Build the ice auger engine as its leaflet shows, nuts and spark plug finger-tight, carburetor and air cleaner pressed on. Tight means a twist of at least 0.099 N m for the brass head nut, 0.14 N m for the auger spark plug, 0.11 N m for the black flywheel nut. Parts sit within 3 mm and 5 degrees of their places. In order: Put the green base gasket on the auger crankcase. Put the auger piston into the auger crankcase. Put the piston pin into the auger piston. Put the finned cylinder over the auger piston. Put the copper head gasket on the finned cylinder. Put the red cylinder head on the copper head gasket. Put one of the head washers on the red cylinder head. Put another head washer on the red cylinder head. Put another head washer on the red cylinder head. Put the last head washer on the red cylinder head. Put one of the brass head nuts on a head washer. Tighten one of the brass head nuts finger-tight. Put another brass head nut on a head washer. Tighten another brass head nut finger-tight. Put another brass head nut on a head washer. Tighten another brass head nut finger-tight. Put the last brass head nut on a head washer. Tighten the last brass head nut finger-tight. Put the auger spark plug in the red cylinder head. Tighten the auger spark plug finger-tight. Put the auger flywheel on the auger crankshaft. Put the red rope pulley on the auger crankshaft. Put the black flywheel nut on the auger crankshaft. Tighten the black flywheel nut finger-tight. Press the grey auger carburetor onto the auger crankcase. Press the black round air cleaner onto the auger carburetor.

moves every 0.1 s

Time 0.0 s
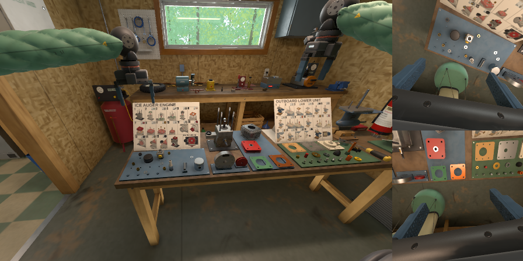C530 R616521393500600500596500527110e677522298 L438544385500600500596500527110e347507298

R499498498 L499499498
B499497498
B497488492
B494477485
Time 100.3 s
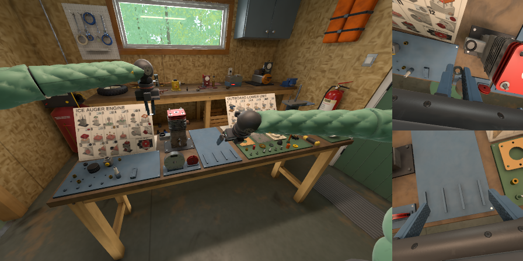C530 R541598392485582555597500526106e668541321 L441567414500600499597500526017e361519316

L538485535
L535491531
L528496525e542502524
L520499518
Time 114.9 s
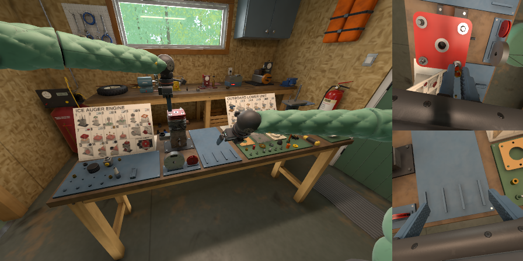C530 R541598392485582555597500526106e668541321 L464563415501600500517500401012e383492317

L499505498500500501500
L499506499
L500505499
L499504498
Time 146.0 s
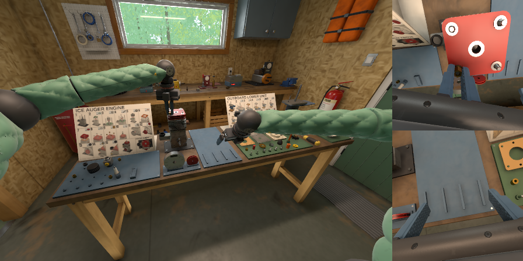C530 R541598392485582555597500526106e668541321 L464569415500600500599500486013e373530327

hold
hold
hold
L499499498500501500510
L499498498500501500508
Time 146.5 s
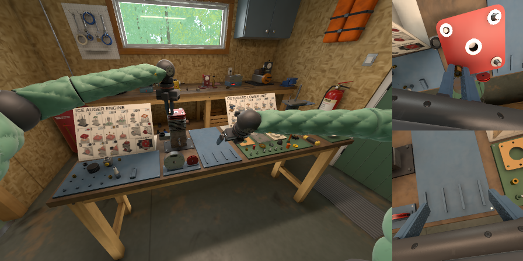C530 R541598392485582555597500526106e668541321 L464569415500600500598500480013e373530327

hold
L499499499500500500500
L499499499500487500500
L500498499500465500500e506497503
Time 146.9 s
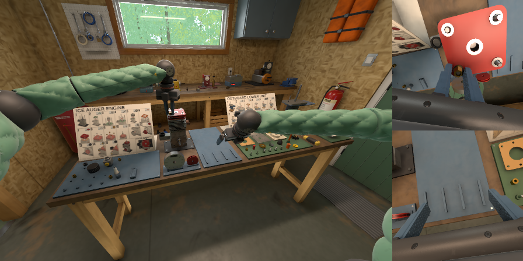C530 R541598392485582555597500526106e668541321 L464569415500600500599500486021e373530327

L500497498500450500500
L500497498500445500500
L499493498500455500500
L498483498500478500500
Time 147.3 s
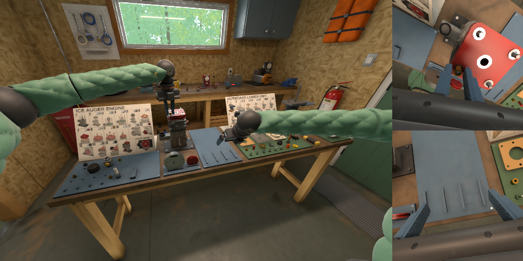C530 R541599392485582555597500526106e668541321 L464568415500600500584500555021e373527327

L493476496500491500500e503488498
L485475491500491500500
L477479487500487500500
L471489484500483500500
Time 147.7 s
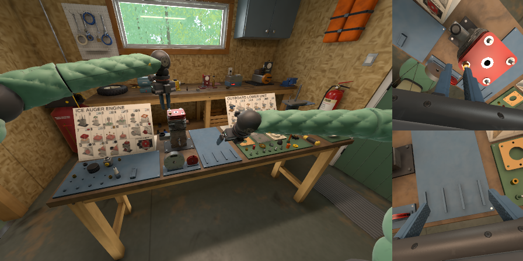C530 R541598392485582555597500526106e668541321 L460560413500600500575500566021e369521322

L469498484500482500500
L469504484500482500500
L468507483500481500503
L469509483500481500500
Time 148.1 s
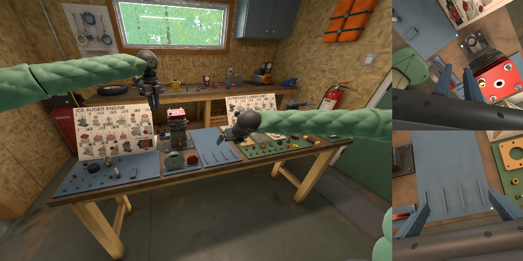C530 R541598392485582555597500526106e668541321 L447560407500600500555500584021e358522315

L468511483500481500500
L468512483500481500500e478506483
L469513483500481500500e479505482
L469513483500481500500
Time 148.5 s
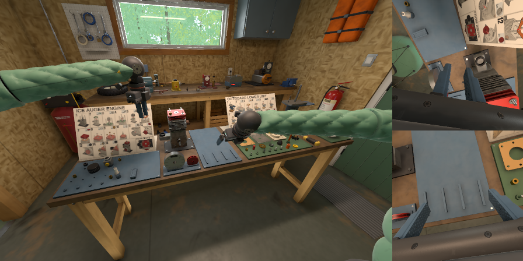C530 R541598392485582555597500526106e668541321 L432566399500600500525500597024e347523305

L469515483500482500500
L469515483500482500500
L469516483500481500500
L469516484500481500500
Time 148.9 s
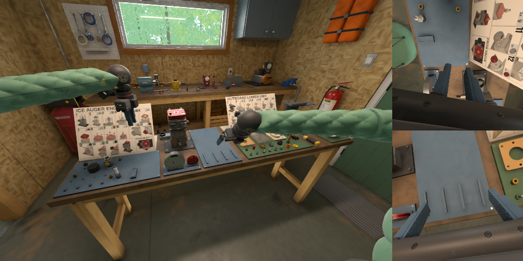C530 R541598392485582555597500526106e669541321 L419573392500600500498500600024e337527296

L468517483500481500500
L468517483500481500500e483509480
L469517483500482499500e484509480
L470517483500482500500e484510479
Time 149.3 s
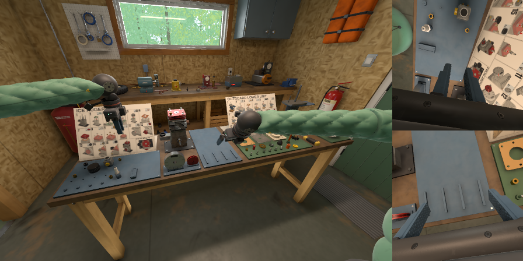C530 R542598392485582555597500526106e669541321 L408580386500600500473499596024e329531285

L468519483499481500500e485512480
L469519484500481500500e486512480
L468520483500481500500e486512479
L469519483500482500500
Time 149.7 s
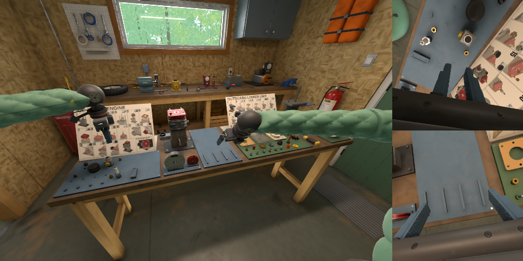C530 R542598392485582555597500526106e669541322 L393590379500600500445500583024e322535274

L469519483500481500500
L469520483500481500500
L469520483500481500500
L469520483500482500500
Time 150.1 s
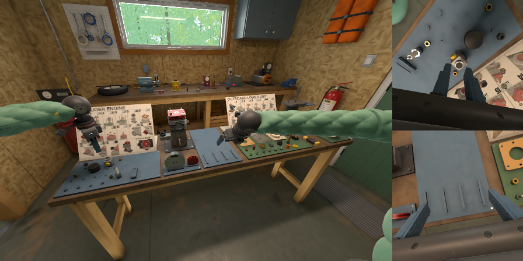C530 R542599392485582555597500526106e669541322 L382598373500600500426500567024e316540263

L469520484500482500500e491509479
L469520484500481500500
L470520484500481500500
L469521483500481500500
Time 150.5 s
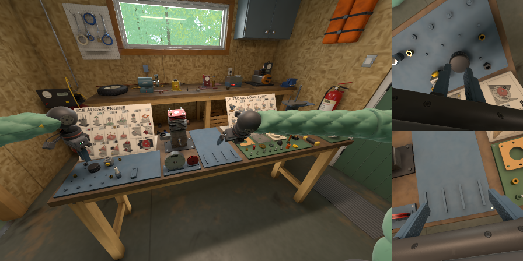C530 R542598392485582555597500526106e669541322 L367608366500600500409500541024e312544252

L470521483500482500500
L471520484500482500500
L476515487500485501500
L483511491500490501500
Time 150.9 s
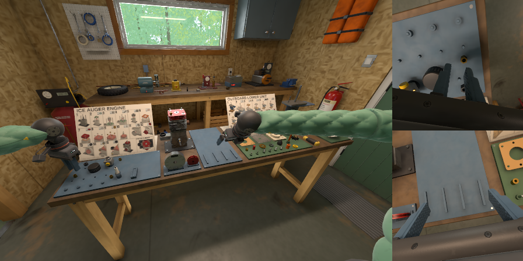C530 R542598393485582555597500526106e669541322 L355617359500600500401500517024e309549242

L491506494500494500500e500499499
Le501497503
hold
hold
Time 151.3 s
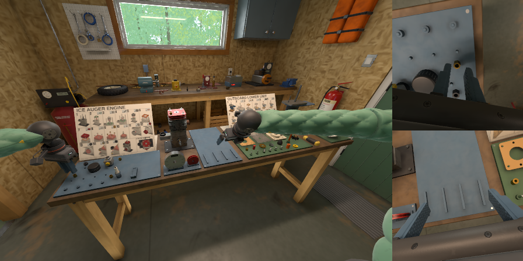C530 R542598393485582555597500526106e669541322 L353618358500600500401500511024e309548240

hold
hold
hold
L501498500
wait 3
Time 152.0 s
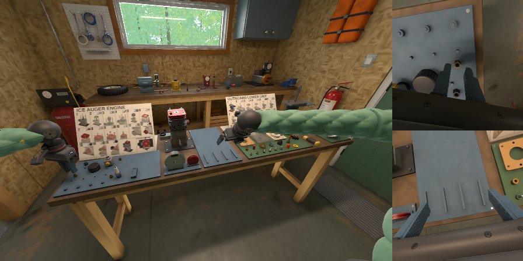C530 R542598393485582555597500526106e669541322 L353618358500600500401500511024e309548240

L501507500
L501515500500501500500
L501517500
L500514499
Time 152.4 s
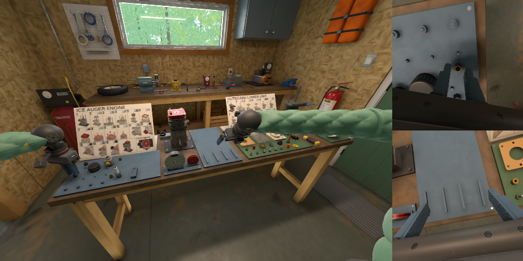C530 R542598393485582555597500526106e669541322 L353622359500600500401500512024e309549241

L500509499
L500504499
hold
hold
